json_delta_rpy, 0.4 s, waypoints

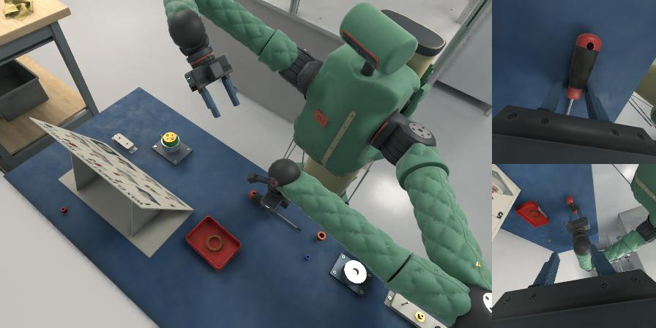R 548 -142 318, -1 71 -71, -100 -1 0, 58. L 527 76 17, 0 0 -100, -98 -19 0, 44. Base. Camera 936 283 900, -43 -36 -82, -73 68 8

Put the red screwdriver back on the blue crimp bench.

{"left": {"position": {"x": 0.1, "y": -0.3, "z": 2.6}, "rotation": {"roll": 0.0, "pitch": -0.1, "yaw": 0.0}, "grip": 0.52}}
